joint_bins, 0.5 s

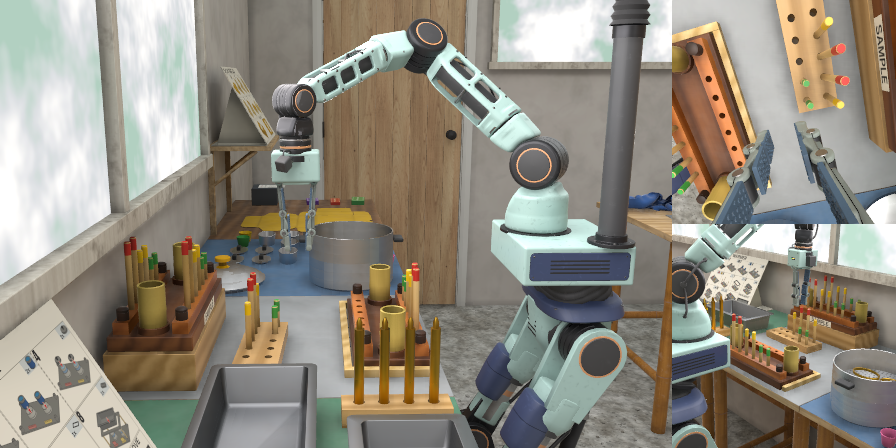R joints 29 44 59 92 -40 68 -52, 545 87 215, -1 0 -100, 100 1 -1, 29. Torso joints 386. Base. Camera 490 1442 541, -2 -98 -21, -100 2 0

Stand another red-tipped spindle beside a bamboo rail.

80 167 109 45 119 157 114 53 128 128 128 128
